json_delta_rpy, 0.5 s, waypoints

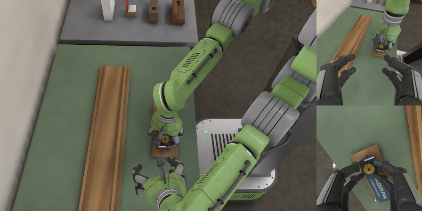R 423 219 65, 0 0 -100, 93 -38 0, 18, tips 18 -17 147, 18 18 147, -18 18 147, -18 -21 147. L 458 384 200, 17 -69 -70, -97 -24 0, 67, tips 18 42 147, 18 -41 147, -18 -42 147, -18 42 146. Base. Camera 476 651 931, -3 -55 -84, -100 2 3

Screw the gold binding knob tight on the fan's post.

{"right": {"position": {"x": 0.2, "y": -1.1, "z": -4.0}, "rotation": {"roll": 0.1, "pitch": 0.2, "yaw": 39.9}, "thumb": {"thumb_x": -0.6, "thumb_y": -0.5, "thumb_z": 0.0}, "index": {"index_x": 0.0, "index_y": -0.1, "index_z": 0.1}, "middle": {"middle_x": 0.0, "middle_y": -0.3, "middle_z": -0.1}, "ring": {"ring_x": 0.0, "ring_y": 4.0, "ring_z": -0.9}}, "left": {"position": {"x": 0.1, "y": -0.3, "z": 0.0}, "grip": 0.54, "thumb": {"thumb_x": 0.0, "thumb_y": 0.1, "thumb_z": 0.0}, "index": {"index_x": 0.0, "index_y": -0.3, "index_z": 0.0}, "middle": {"middle_x": 0.0, "middle_y": -0.3, "middle_z": 0.0}, "ring": {"ring_x": 0.0, "ring_y": 0.3, "ring_z": 0.0}}, "base": {"forward": 0.1, "left": 0.0, "turn_left": 0.0}}
